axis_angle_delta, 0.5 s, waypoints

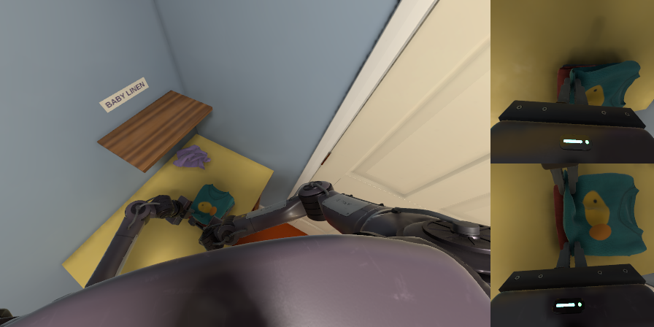R 326 113 65, 46 17 -87, 72 -64 26, 8. L 403 201 65, 16 -21 -96, 73 -64 26, 8. Base. Camera 124 -11 842, 54 -10 -83, -18 -98 0

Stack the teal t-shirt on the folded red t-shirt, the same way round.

right position: -0.1 0.1 0.1; rotation: -0.69 0.72 0.00 0.1; gripper: 3.6
left position: -0.1 0.1 0.1; rotation: -0.91 -0.09 -0.41 0.2; gripper: 3.6
base: 0.0 0.0 0.0
